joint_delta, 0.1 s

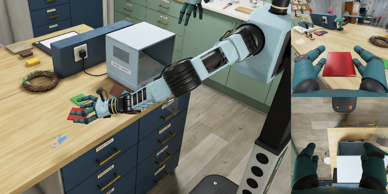R joints 135 17 -129 87 -44 76 138, 485 -84 373, -2 0 -100, -1 100 0, 112, tips 19 -66 131, 19 66 131, -19 66 131, -19 -66 131. L joints 48 86 -94 94 -29 -51 -132, 490 626 166, 77 59 -24, 61 -80 0, 68, tips 19 42 131, 19 -42 131, -19 -44 131, -19 43 131. Torso joints 865. Camera -300 1149 889, 53 -62 -57, -73 -68 5

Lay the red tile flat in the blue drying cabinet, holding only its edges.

R501501502499500503500500i500500500 L483503520503502501495501t500500500i500499500m500510500r500492500 T525
